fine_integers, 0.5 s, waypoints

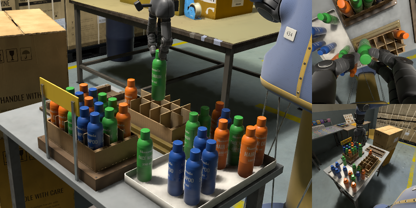R 695 -38 330, 0 -1 -100, -17 -99 1, 16, tips 0 -19 176, 15 19 178, -15 19 178. Base. Camera 1288 1063 706, -43 -81 -40, -89 46 3
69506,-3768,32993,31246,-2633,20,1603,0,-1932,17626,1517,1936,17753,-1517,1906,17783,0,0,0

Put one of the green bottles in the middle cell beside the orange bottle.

65945,-22898,31411,31156,-1950,-114,145,0,-1049,17289,1517,1291,17518,-1517,1206,17535,2,-6,-1
